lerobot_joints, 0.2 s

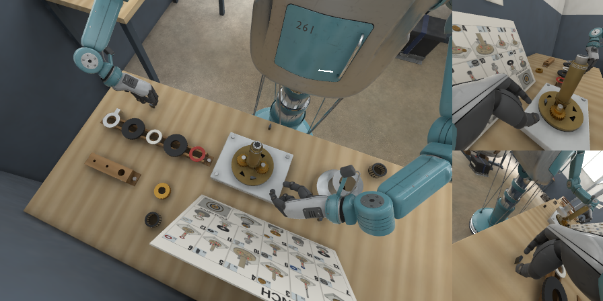R joints 42 75 -60 72 121 -78 -117, 340 -476 38, 2 0 -100, -18 98 -1, 15, tips 15 25 125, 15 68 125, 6 43 74. L joints 48 29 -50 80 92 -58 2, 479 46 101, -44 -54 -72, -79 61 3, 14, tips 15 -26 124, 15 -67 126, 7 -44 74. Torso joints 368. Base. Camera 643 -20 725, -32 -17 -93, -39 92 -4
{"right_j1.pos": 41.5, "right_j2.pos": 75.0, "right_j3.pos": -60.5, "right_j4.pos": 72.4, "right_j5.pos": 121.1, "right_j6.pos": -77.8, "right_j7.pos": -117.4, "right_grip.pos": 16, "right_thumb_x.pos": 14.8, "right_thumb_y.pos": 25.3, "right_thumb_z.pos": 124.8, "right_index_x.pos": 15.2, "right_index_y.pos": 68.0, "right_index_z.pos": 125.5, "right_middle_x.pos": 6.5, "right_middle_y.pos": 43.4, "right_middle_z.pos": 74.2, "left_j1.pos": 47.7, "left_j2.pos": 29.1, "left_j3.pos": -50.4, "left_j4.pos": 80.3, "left_j5.pos": 91.8, "left_j6.pos": -57.9, "left_j7.pos": 2.1, "left_grip.pos": 15, "left_thumb_x.pos": 14.9, "left_thumb_y.pos": -26.5, "left_thumb_z.pos": 124.4, "left_index_x.pos": 15.4, "left_index_y.pos": -67.5, "left_index_z.pos": 125.8, "left_middle_x.pos": 6.6, "left_middle_y.pos": -43.7, "left_middle_z.pos": 73.8, "t1.pos": 367.7, "forward.pos": 0.0, "left.pos": 0.0, "turn_left.pos": 0.0}

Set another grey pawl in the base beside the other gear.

{"right_j1.pos": 36.0, "right_j2.pos": 78.7, "right_j3.pos": -59.3, "right_j4.pos": 76.7, "right_j5.pos": 126.8, "right_j6.pos": -69.8, "right_j7.pos": -124.9, "right_grip.pos": 16, "right_thumb_x.pos": 14.9, "right_thumb_y.pos": 25.3, "right_thumb_z.pos": 124.8, "right_index_x.pos": 15.1, "right_index_y.pos": 67.9, "right_index_z.pos": 125.5, "right_middle_x.pos": 6.4, "right_middle_y.pos": 43.2, "right_middle_z.pos": 73.7, "left_j1.pos": 47.7, "left_j2.pos": 29.1, "left_j3.pos": -50.4, "left_j4.pos": 80.2, "left_j5.pos": 91.7, "left_j6.pos": -57.9, "left_j7.pos": 2.1, "left_grip.pos": 15, "left_thumb_x.pos": 15.1, "left_thumb_y.pos": -26.7, "left_thumb_z.pos": 124.4, "left_index_x.pos": 15.2, "left_index_y.pos": -67.6, "left_index_z.pos": 125.8, "left_middle_x.pos": 6.6, "left_middle_y.pos": -43.8, "left_middle_z.pos": 74.0, "t1.pos": 367.7, "forward.pos": -0.1, "left.pos": -0.1, "turn_left.pos": 0.0}
